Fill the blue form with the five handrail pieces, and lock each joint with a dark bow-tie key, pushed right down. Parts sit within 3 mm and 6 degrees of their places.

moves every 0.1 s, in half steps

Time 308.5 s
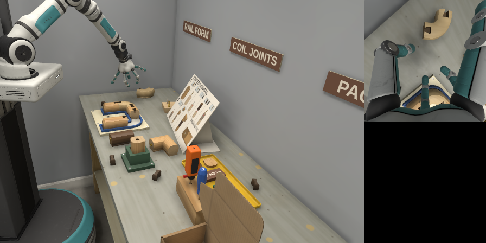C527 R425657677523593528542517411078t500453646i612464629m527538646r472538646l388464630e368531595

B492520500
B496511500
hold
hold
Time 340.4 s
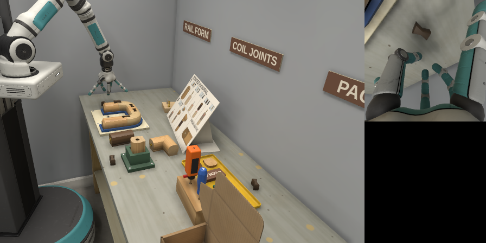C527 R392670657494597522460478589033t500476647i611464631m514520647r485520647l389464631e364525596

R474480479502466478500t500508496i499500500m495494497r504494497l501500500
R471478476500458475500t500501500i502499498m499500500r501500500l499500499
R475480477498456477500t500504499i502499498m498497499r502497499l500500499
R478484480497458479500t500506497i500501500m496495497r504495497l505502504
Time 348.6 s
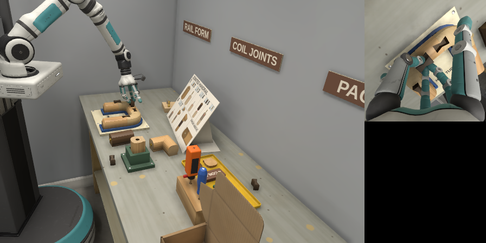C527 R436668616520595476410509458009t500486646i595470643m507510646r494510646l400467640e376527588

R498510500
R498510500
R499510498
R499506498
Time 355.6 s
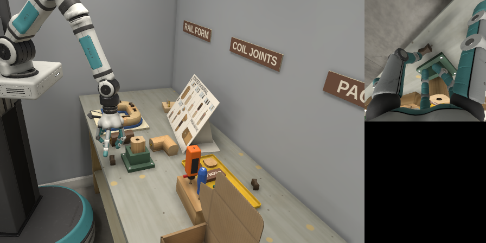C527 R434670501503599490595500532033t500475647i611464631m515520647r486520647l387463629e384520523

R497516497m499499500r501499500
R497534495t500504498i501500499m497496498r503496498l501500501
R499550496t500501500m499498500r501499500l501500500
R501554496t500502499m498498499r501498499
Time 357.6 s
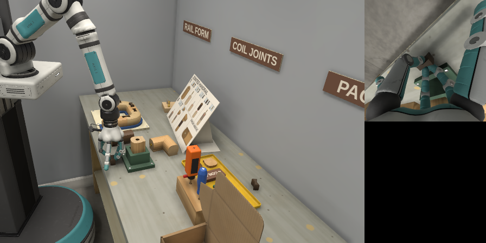C527 R434685499503599490595500532012t500486647i611464631m507512646r493512645l391465633e393530520

R500496500t500517489i494502505m493488491r507489492l505502504
R500480500t500516490i494502505r505490494l506502504
R498460501t500515491i494502505l505501504
R496440509500494498500i494502505m495488493r504490495l506502504
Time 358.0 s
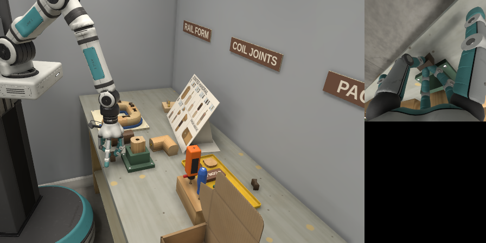C527 R435679500504599490595500532010t500487646i604466637m506512645r494511645l397467638e390527521

R498424522501484496500i494502504l507502504
R496420557499462489500i494502504m496488493l504501503
R493422591496440483500i494502504l505502503
R492432610494432482500i493502504l505501503
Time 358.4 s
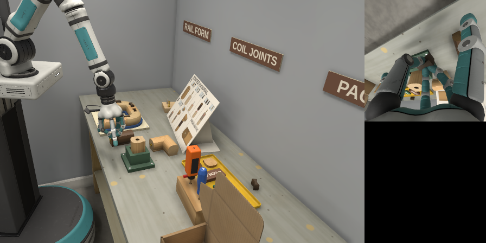C527 R434662515516598491578492562010t500487646i597468641m507512645r494511645l404469642e377513530

R495442616493430486500m496487493r503490495l501500501
R497452623494430492500l501500500
R497458625494432499500i497501501
R496466627496432501500i497501501l497499498
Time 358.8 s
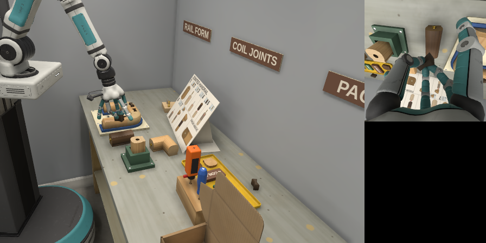C527 R434652542524597497536494593010t500487646i591470644m507511646r494511645l408470645e365505542

R498470630496432501500
R498476630495432505500
R500482628494432507500
R501494618495434513500
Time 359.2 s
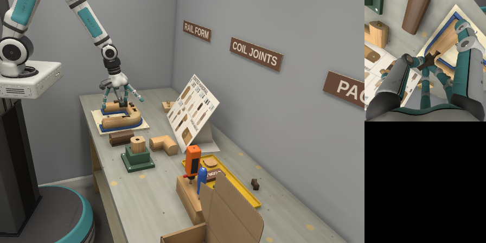C527 R434647570520598503485500599010t500487646i590471645m507511646r494511645l401468641e362504551

R501508599494442517500i499501501m497487493r502489495
R502530566496458515500
R501550535498476510500
R499554512501490504500
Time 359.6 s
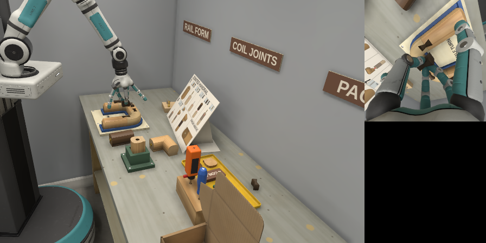C527 R434654583510599503459501591010t500487646i589471645m507511646r494511645l401468640e370510559

R498544501
R499524498
R499508498500500500500t500516490m498486493r501489494
hold
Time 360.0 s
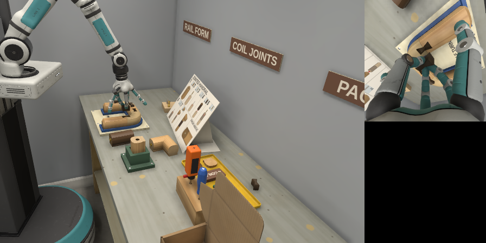C527 R434660584509599504458500591010t500487646i589471646m507511646r494510645l401468640e375513561

hold
hold
hold
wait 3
R499508487497500497500
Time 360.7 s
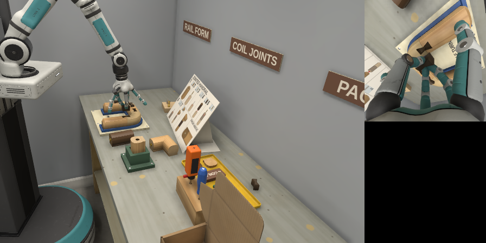C527 R434661583510599504458501591010t500487646i589471646m507511646r494510645l401468640e375513561

R501516480495502497500m499486493r500489495
R503520482495502497500
R503520488
R500518494
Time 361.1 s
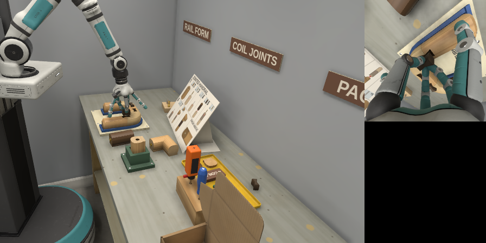C527 R435665580511599501459504591010t500487646i589471646m507511646r493510645l401468640e378515561

R497518495
R499516498
R498516500
R498516500
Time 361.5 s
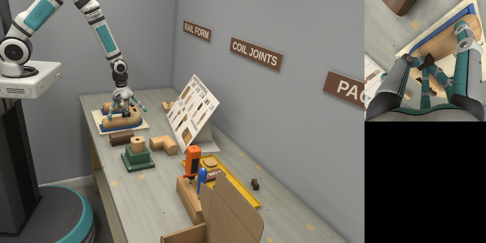C527 R434669580511599501459504591010t500487646i589471646m507511646r493510645l401467640e381517562

R499514498m500485493r499489496
hold
hold
hold
Rt500513493m500489495r501493497
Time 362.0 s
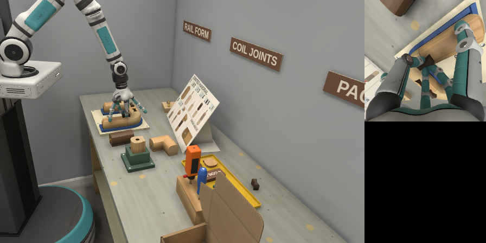C527 R434671580512599501459504591010t500487646i589471646m508511646r493510645l401468640e382519563

Rt500504498m500496499r500497499
Rt500499500m500501500r499500500
Rm501501500r499501500
Rt500500499
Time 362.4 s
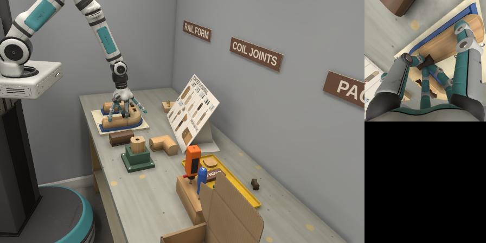C527 R434671580512599501459504591013t500484647i589471646m508512646r493512646l401468640e382519563

Rt500500499m501501500r499501500
Rt500498499m503502500r498503500
Rt500495499i508497496m505505500r496505500l496499497
Rt500495500i513496492m506506501r495505501l494498496
Ri518494488m503503501l489497491
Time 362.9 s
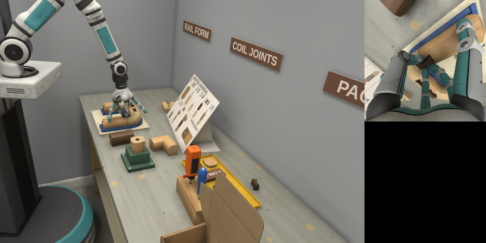C527 R434671580512599501459504591023t500480646i595469643m512516646r490516646l399467639e382519563

R498496500t500499501i515495489m501501501r498501501l491497493
R495486505l492497493
R491476510i507498495
R490486516i505498496l497499497
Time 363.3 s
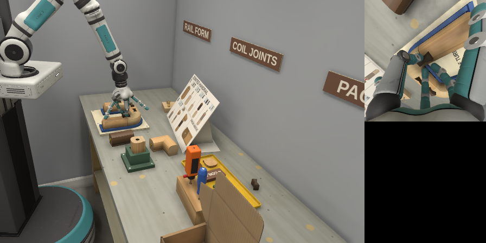C527 R434668581512599501459504591026t500479647i610465632m513517647r488517647l389464631e380517563

R489502520
R493506513
hold
Rt500502499
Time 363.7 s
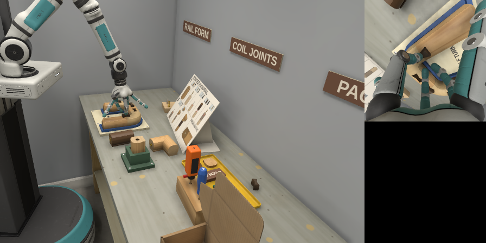C527 R433668584512599500459505591027t500477647i613463629m513517647r488517647l389464631e379517565

hold
R498500500t500501499m501501500r499502500
R496484501t500498499m502503500r497504500
R494464500t500497499
R500444498501496496500
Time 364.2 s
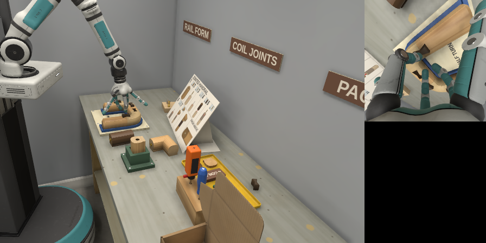C527 R432665584512599500459504591032t500476646i613463629m514519647r486520646l389464631e377515564

R519432499502488490500
R555436502503472482500
R592448505501458473500m500501500
R613462508497452472500
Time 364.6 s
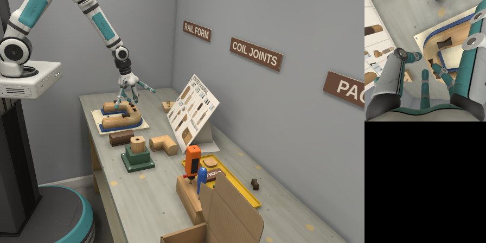C527 R448651586526596506439512578035t500474646i613463629m515520647r485521647l389464631e371510560

R619470512492452475500
R617474511488454476500
R605478510485456480500
R579484508487466484500
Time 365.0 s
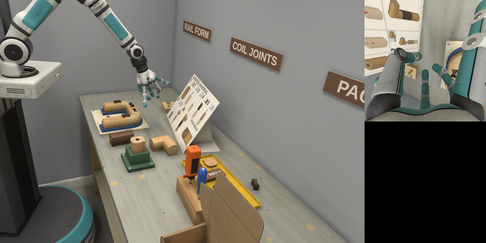C527 R472646589538592508420529552035t500474646i613463629m515521647r485521647l389464631e379515560

R552490505490478489500
R526494503496488493500
R506496500
hold
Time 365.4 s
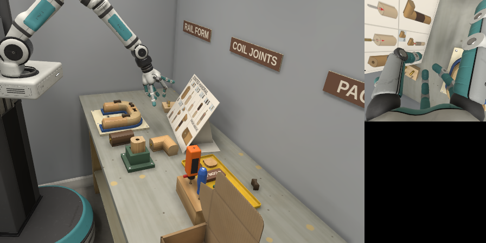C527 R478645590541591508417534545035t500474646i613463629m515521647r485521647l389464631e382518561

hold
hold
B502496500
B505490500
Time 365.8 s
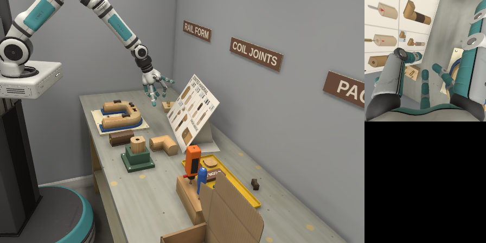C527 R478645589541591508417534545035t500474646i613463629m515521647r485521647l389464631e382518560

B509482500
B513475500
B516469500
B519463500
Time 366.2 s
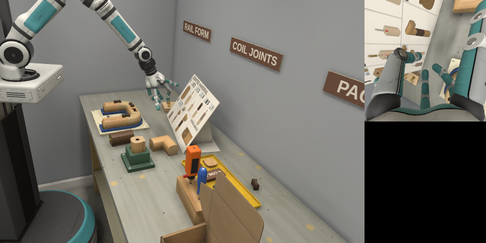C527 R484645579541591508417534545035t500474646i613463629m515521647r485521647l389464631e388518550

B522457500
B525452500
B527448500
B528445500
